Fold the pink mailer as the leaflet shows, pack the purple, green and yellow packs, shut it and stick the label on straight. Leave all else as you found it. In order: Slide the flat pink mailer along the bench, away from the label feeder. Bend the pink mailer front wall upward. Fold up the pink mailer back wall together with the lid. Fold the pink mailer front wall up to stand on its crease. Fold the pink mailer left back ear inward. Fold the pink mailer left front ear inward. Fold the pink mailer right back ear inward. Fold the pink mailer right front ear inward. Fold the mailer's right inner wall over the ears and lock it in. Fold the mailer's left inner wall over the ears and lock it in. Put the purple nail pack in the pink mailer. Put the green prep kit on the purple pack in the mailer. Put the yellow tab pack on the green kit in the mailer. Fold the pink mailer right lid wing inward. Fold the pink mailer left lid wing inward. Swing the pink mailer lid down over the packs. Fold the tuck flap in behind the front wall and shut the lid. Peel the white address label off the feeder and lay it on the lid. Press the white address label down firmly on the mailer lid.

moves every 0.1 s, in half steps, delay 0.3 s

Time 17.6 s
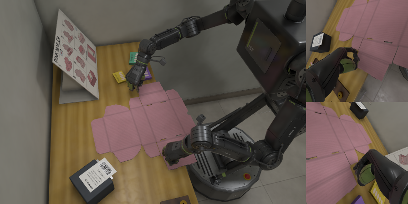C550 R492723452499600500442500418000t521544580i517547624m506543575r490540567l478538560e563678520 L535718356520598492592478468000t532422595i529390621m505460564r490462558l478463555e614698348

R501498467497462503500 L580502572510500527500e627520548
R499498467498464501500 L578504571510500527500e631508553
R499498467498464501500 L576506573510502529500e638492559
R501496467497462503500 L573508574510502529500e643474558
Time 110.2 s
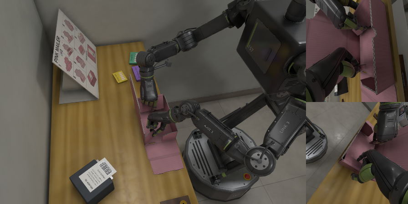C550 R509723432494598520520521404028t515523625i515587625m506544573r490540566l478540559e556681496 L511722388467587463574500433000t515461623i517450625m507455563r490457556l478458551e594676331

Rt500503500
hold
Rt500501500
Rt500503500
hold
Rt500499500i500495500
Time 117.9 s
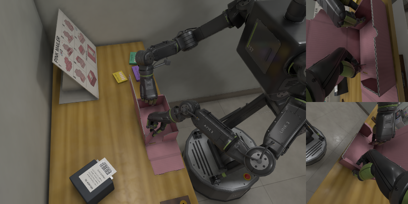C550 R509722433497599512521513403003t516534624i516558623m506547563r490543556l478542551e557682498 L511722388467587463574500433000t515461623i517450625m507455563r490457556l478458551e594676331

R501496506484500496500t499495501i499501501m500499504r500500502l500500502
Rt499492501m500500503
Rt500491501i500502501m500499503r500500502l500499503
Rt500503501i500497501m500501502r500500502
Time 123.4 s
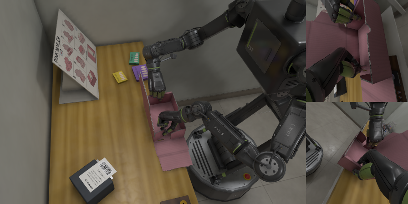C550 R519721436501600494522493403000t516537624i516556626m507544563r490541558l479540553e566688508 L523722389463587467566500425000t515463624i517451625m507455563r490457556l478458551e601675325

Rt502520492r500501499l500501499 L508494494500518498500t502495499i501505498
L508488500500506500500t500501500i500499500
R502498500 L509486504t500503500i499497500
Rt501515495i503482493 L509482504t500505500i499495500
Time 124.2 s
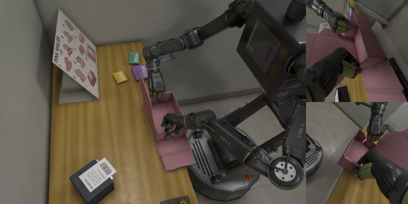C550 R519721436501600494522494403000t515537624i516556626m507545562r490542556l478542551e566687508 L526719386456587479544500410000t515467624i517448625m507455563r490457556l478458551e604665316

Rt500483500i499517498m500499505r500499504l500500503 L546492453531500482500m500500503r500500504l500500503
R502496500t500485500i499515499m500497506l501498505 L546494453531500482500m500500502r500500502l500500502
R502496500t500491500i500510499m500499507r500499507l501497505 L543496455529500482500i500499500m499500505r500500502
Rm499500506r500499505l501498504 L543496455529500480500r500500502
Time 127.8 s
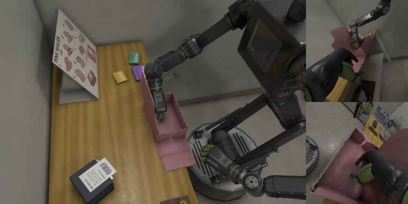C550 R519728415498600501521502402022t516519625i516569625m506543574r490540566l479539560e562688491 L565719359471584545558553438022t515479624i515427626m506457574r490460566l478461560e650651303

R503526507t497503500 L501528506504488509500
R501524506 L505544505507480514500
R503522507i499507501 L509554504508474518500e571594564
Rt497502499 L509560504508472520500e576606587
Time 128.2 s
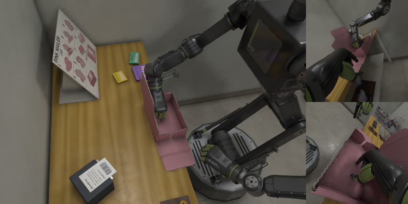C550 R519728415498600501521501402022t515520625i515571625m506543574r490540566l479539560e562688491 L565720359470584545559554439022t515479624i515427626m506457574r490460566l478461560e650652303

Rt497502499 L511562507508470520500e569606608
L509562506508470518500e556600622
L493552503507476516500e527584607
L475540500506482512500e496566581
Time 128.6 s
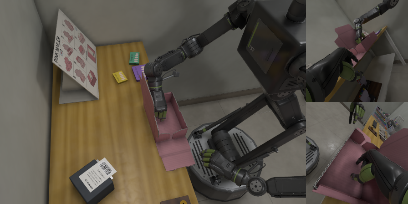C550 R519728416498600501521501402022t515521625i515573626m506543574r490540566l479539560e562688492 L566731360452576543560565454022t515479624i515427626m506457574r490460566l478461560e664671317

L458520496504490507500e475544546
Ri500505500 L450504493e464528521
R501522502 L452494493500496500500e474520515
L460484495499492498500e487516520
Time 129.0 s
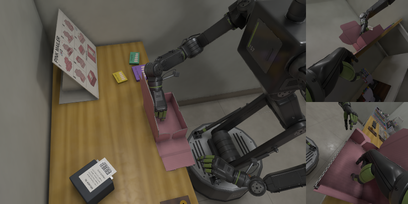C550 R520728416498600500521500402022t515521624i514573626m506543574r490540566l479539560e562688492 L564742360435567537559575469022t515479624i515427626m506457574r490460566l478461560e671689339

L474466498499496496500e501504504
L488446499497504493500m500499501e508482475
Ri502501501 L492436500496516493500e500462436
Ri502500501 L489432504494526490500i499498500e483446412
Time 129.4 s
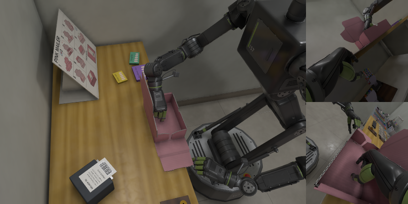C550 R519728415498600500521500402022t514522624i514575625m506543574r490540566l479539560e562688491 L555741359433566534559575472022t515479624i515427626m506457574r490460566l478461560e665695344

Rt500500501i502498501 L484432509493530488500e466442408
Ri501497500 L478434515493530488500e452442415
Rt501501501i501497500 L472440524493530488500e439448426
Ri501496500 L466446531492530490500i499497500e430454441
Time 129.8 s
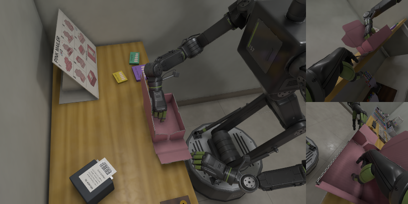C550 R519728415498600500521500402023t513522624i514577626m506543574r490540566l479539560e562688491 L553728359440570539560571463021t515479624i516429626m506457574r490460566l478461560e664688333

Ri501495500 L470456532494530492500i499497499e431468460
Rt502501500 L478466532495532495500e436482475
Ri501494499 L481476528495534495500e434498491
Rt502501500i501493499 L476480525497536497500i500498500e429510504
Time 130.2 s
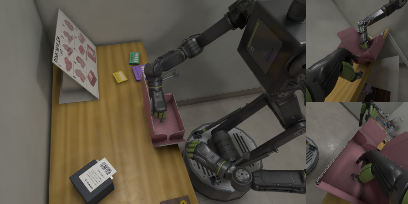C550 R519728415498600500521500402023t513521625i515576626m506543574r490540566l479539560e562688491 L548716364456577546555564446022t515479624i515428626m506456575r490460566l478461560e652677317

L466484525498536500500e417518514
Ri500494499 L455488527498536500500i500499501e407516520
Rt503501500 L452488532493532496500
L450490540487526495500
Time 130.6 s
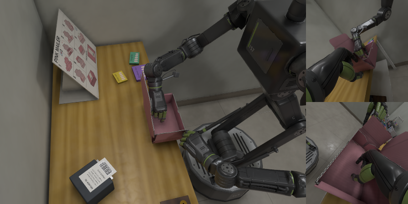C550 R519728415498600500521500402022t514521624i515574626m506543574r490540566l479539560e562688491 L544710370471580553540560431022t515479624i515427625m506456575r490460566l478461560e637675314

L463496545479516493500
Rt503501501i500498500 L477500546471508491500
Rt504501501 L487508540467502492500
Ri500499501 L490514535465500492500i499495501
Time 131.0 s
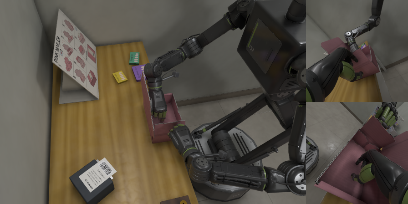C550 R519728415498600500521501402020t514521624i515570625m506543574r490540566l479539560e562688491 L535708377486583554523556420022t515479624i515427625m506456575r490460566l478461560e617677319

L494518527465498492500i499494501
Ri499500500 L497520522465498492500i499494501
L499520514463500491500
Rt504501500i499501500 L498520508463500491500
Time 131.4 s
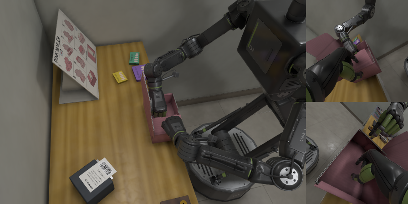C550 R519728415498600501522501402020t514522624i515570625m506543574r490540566l479539560e562688491 L531710384494594533522534409021t515479624i515430625m506456575r490460566l478461560e606674321

L499518506463500491500
Rt505500500i500501500 L501514504465500492500
Ri500502500 L500508502477500495500i500501500
Rt505500501
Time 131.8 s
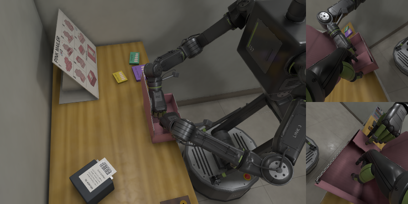C550 R519728415498600500522501402020t514522624i515570625m506543574r490540566l479539560e562688491 L531715387500600506524506403024t515479624i515425626m506456575r490460566l478461560e599670323

L502502499498500500500i500502500
Rt505499501i499502501 Li500502499
L500504498i500503499
Rt505498501 L500512502496504499500i500504499
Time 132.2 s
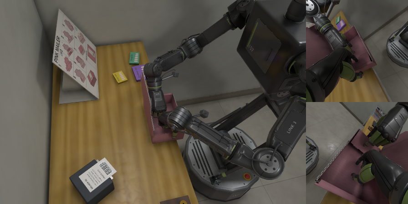C550 R519728415498600500522500402020t515522624i515571625m506543574r490540566l479539560e562688491 L531716387503599489523488403024t515479624i515424626m506456575r490460566l478461560e593668325

Ri499503501 L501520504492508498500
L501526506490510498500i500503500
Rt505498501i499504500 L501528504488510497500t500496500i501500500
L502520499t500495500i500499501
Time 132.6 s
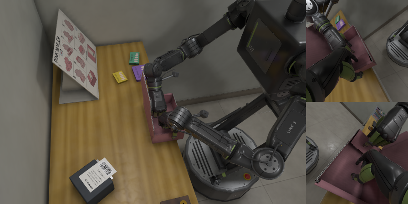C550 R519728415498600500522500402020t515522624i515571625m506543574r490540566l479539560e562688491 L531717387503599487522487403023t515479624i515426625m506456575r490460566l478461560e593668326

Rt505497501i499505500 L503508495t500495500
L502502490t500495500i500499500
L502502490t500496500
Lt500496500
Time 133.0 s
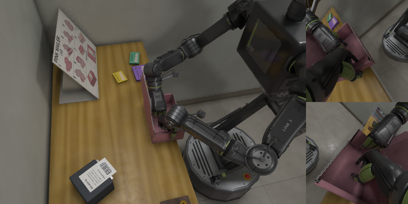C550 R519728415498600500522500402020t515523624i515572625m506543574r490540566l479539560e562688491 L531722387504598480516480403020t515476624i515426625m506456575r490460566l478461560e590669329

Rt505496500 Lt500496500i500501500
Lt500496500i500500501
Rt505495500 Lt500496500
Rt505495501 Lt500497499i500504500
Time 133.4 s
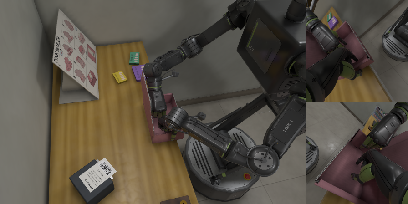C550 R519728415498600500522501402020t515523624i515572625m506543574r490540566l479539560e562688491 L531723386504598481516480403016t515471624i515424625m506456575r490460566l478461560e591669328

Lt501494497i501510498m500501498r500500499l501499499
Lt501491497i501512498m500500497r500500497l501499498
Lt501490497i501512498l501500497
Lt501488497m500500497r500500497l500500498
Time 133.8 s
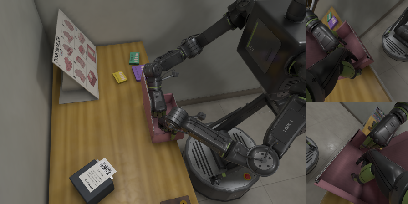C550 R519728415498600500522500402021t515522624i515572625m506543574r490540566l479539560e562688491 L531723386504598481516480403014t515468625i515423626m506456575r490460566l478461560e591669328

Ri500504501 Lt501488497i501508499r500499498l500500498
Lt501489497i501507499
Rt505495502 L502498500500500500500t500496499i500503500m500501500r500500501l501500500
Lt500501500i500499500m500500501l500500501
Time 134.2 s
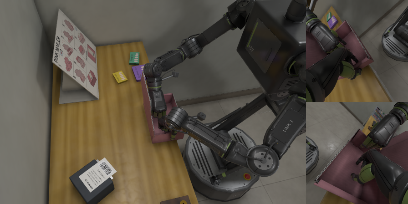C550 R519728415498600500522500402021t515522624i515572625m506543574r490540566l479539560e562688491 L531723386504598480516480403009t515467624i515430625m506455572r490460563l479461557e591669328

Rt504495502
Rt504494501 Lt500499500i500502500m500501502r500500503l500500503
Lt502485495i502517496m500502500r500500501l500500501
Lt503473489i504529490m500501498r500499498l500499498
Rt504494501 Lt504467485i505533487m500500497r500500497l501500497
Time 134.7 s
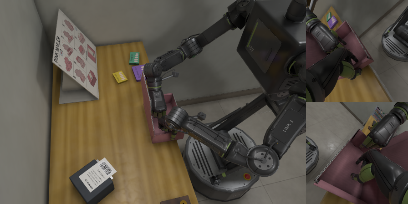C550 R519728415498600500522501402021t515522625i515573626m506543574r490540566l479539560e562688491 L531723386504598480516480403012t515468624i515428625m506455572r490460563l479461557e591669328

Lt504468485i504530488m500500497r500500497l501499498
Lm500500497r500500497l501499498
Lt505468484i505525489m500500497l500500498
Lt504468484i503522491m500500497r500500497l500500498
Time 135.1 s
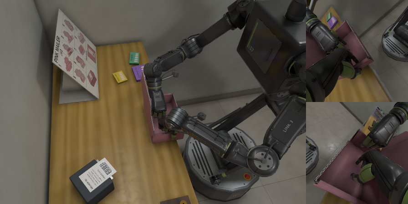C550 R519728415498600500522501402021t515522625i515573626m506543574r490540566l479539560e562688491 L531723385504598480516480403006t515466624i515434624m506455571r490459562l479460556e591669328

Lt504468484i500517493m500500497r500499497l500500498
Ri499502500 Lt505468484i498512495m500500497l500499498
Lt506468483r500499498l500499498
Rt503494500 Lr499499498
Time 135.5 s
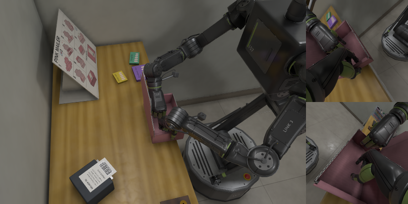C550 R519728415498600500522501402021t515521625i515573626m506543574r490540566l479539560e562688491 L531723385504598479516479404000t515464623i520445622m506453568r490459559l479460554e591669328

Ll500499499
Lt506469484r499499499
hold
Rt504495501 Lt507469484i502512495
Lt507468484r500499500
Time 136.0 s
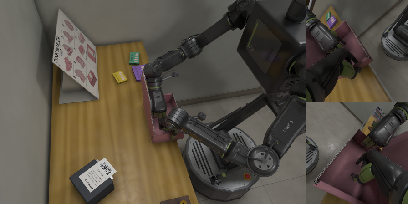C550 R519728415498600500522501402022t515521624i515572625m506543574r490540566l479539560e562688491 L532723385504598479516479404000t514463623i517445622m506451567r490458556l478458551e591669328

Rt504496502i500503501 Lt506472487i501510496m500501499
Lt502488496i500504498
Lt499500500i500501500m500500501r500501500
L498496500512500501500i500501500m500500501
L499492496524500503500t500499500i500501500m500499500
L502490492527500506500t500497499m500500499
L502488490527500506500
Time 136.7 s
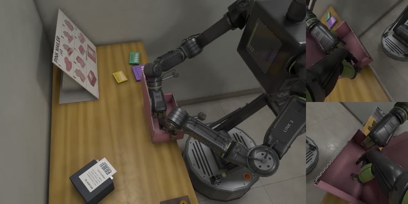C550 R519728415498600500522501402021t515521625i515573626m506543574r490540566l479539560e562688491 L532723385504598480516479403002t514465623i517444622m506452567r490457556l478458551e591669328

L503490488530500505500t500496499e529504482
L503490488530498505500t501499500i499493502m500504504r500501504l501502504
Rt503494500 L500492492519498504500t501498500i499497501m500505507r500502509l501503508
Ri500501500 Lt501495499i500503500m500504503r500501506l501502505
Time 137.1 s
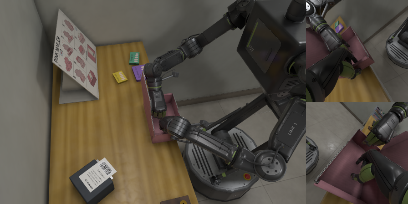C550 R519728415498600500522501402021t515522625i515573626m506543574r490540566l479539560e562688491 L531721385501600498516498401004t514466624i517443623m506451567r490458556l478458551e597671325

Lt501492498i501508498m500501498r500499500l501500500
Ri500502500 Lt501495498i501506498m500500497r500500497
L501498502t501495499i501507498m500500497r500500497
Lt501495498i501507498m500500497r500499497l500500498
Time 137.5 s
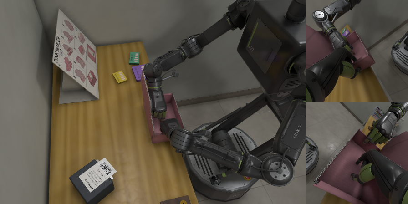C550 R519728415498600500522500402022t515521624i515572625m506543574r490540566l479539560e562688491 L531720383498599513517513402001t515463623i516438625m506456573r490460563l479461557e601671322

L502504500r500499497l500500498
L502514500t501494498i501507498m500500497l500500498
L502520500i501508498m500500497r500499498l500499498
Rt503496502 L502526500502500499500
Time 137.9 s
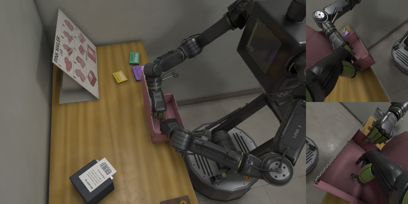C550 R519728415498600500522500402022t515521624i515572625m506543574r490540566l479539560e562688491 L531720384498599513517513402000t515460623i516440624m506456568r490459560l479460554e601671322

L502532500m500500497r500499498
L502540499l500499499
L503540497499500498500
Rt505495501
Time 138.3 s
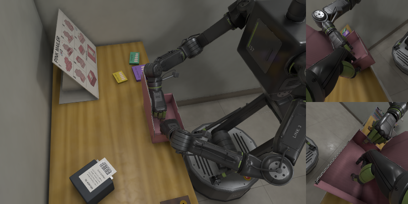C550 R519728415498600500521500402022t515521624i515573625m506543574r490540566l479539560e562688491 L531721384498599514517515403000t516461623i516441624m506455564r490458557l478459552e601672323

Ri501499501
Rt506494501 Lt500491498i500503499
Ri500499500 Lt500493498i500501499
Rt506495501i500499500 Lt500494499
